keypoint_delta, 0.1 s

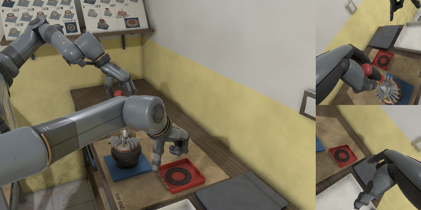R 27 454 600, 0 100 0, 68 0 73, 71, tips 17 -13 122, 29 105 124, 6 43 74, -13 40 66. L -146 390 878, -1 100 0, -99 -1 14, 40, tips 17 -19 123, 26 -75 125, 6 -75 125, -13 -40 66. Base. Camera 738, -1 43 90, 100 2 0

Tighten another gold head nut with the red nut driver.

R501500499t500500500i500500500m500500500r500500500 L501500499508500474494499527t500500500i500500500m500501500r500500500 B500500500
